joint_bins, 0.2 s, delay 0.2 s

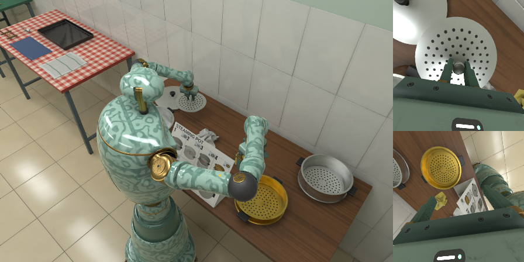R joints 129 54 -116 115 142 -104 -13, 404 -259 429, 0 -1 -100, -98 -18 0, 110. L joints 69 72 -90 88 87 -71 -90, 455 515 171, 19 18 -97, 71 -70 1, 25. Torso joints 420. Base. Camera -126 -913 1462, 28 64 -72, 91 -41 -1

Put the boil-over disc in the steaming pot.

128 128 128 128 128 128 128 255 120 152 126 160 116 135 139 0 128 128 128 128
